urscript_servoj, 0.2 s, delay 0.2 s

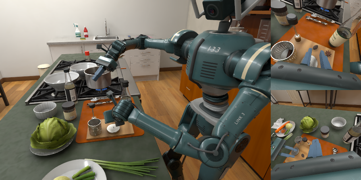R joints 79 72 -76 119 64 -48 -148, 535 -249 205, 72 31 -62, 39 -92 -1, 0. L joints 46 11 -48 83 -106 70 -44, 489 -87 62, 1 -76 -64, -100 -1 0, 27. Torso joints 465. Base. Camera 628 543 513, -33 -84 -44, -93 37 -1
servoj([1.3763, 1.2494, -1.3218, 2.0706, 1.1215, -0.8433, -2.5805]) # right
rq_move(255) # right
servoj([0.8022, 0.1987, -0.8378, 1.4489, -1.8430, 1.2151, -0.7602]) # left
rq_move(193) # left
set_torso([0.465])
set_base([0.000, 0.000, 0.0000])

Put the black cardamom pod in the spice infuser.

servoj([0.7918, 0.1054, -0.8898, 1.3306, -1.8868, 1.1370, -0.7959]) # left
rq_move(166) # left
set_base([0.000, 0.000, -0.0005])
